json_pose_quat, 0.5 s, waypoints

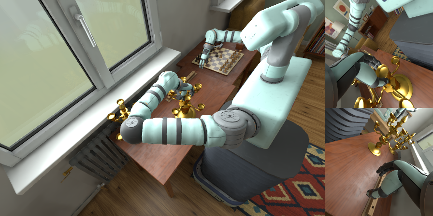R 479 -345 162, -1 -1 -100, 1 100 -1, 53, tips 13 7 104, 20 72 105, 6 72 105. L 351 63 266, 0 -2 -100, 27 96 -2, 29, tips 13 -18 104, 20 -60 105, 6 -58 105. Base. Camera 37 536 909, 46 -41 -79, -76 -64 -11
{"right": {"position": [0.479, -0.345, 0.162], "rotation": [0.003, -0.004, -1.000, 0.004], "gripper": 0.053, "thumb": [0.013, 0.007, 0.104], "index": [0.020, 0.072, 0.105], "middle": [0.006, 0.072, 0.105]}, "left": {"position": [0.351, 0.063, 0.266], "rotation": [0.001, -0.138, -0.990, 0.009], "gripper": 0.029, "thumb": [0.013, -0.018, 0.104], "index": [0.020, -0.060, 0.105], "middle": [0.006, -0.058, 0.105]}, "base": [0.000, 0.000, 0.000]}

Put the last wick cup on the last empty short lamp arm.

{"right": {"thumb": [0.013, 0.006, 0.104]}, "left": {"gripper": 0.032, "thumb": [0.013, -0.017, 0.104], "index": [0.020, -0.062, 0.105], "middle": [0.006, -0.060, 0.105]}}
